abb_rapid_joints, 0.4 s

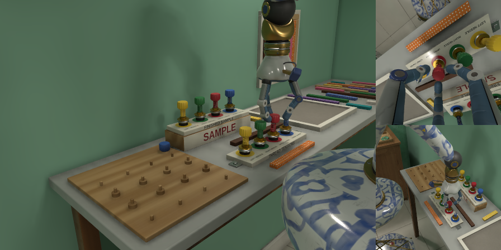R joints 23 24 7 117 -6 39 -51, 444 -122 80, 0 -1 -100, 78 63 -1, 38, tips 0 -27 146, 23 13 147, -23 13 146. Torso joints 529. Base. Camera -80 468 314, 80 -51 -32, -54 -84 -4
MoveAbsJ [22.8,24.4,6.6,117.0,-5.5,38.8,-51.5], vmax, fine, tool0;
g_MoveTo 37.9;
Set_thumb [0.0,-27.3,146.3];
Set_index [23.1,13.2,146.6];
Set_middle [-23.3,13.5,146.5];
Set_torso [528.8];
Set_base [0.0,0.0,0.0];

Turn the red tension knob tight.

MoveAbsJ [32.8,25.3,18.4,117.2,-13.3,39.2,-94.4], vmax, fine, tool0;
Set_thumb [0.0,-27.4,146.2];
Set_index [23.2,13.3,146.7];
Set_base [0.0,-0.1,0.0];
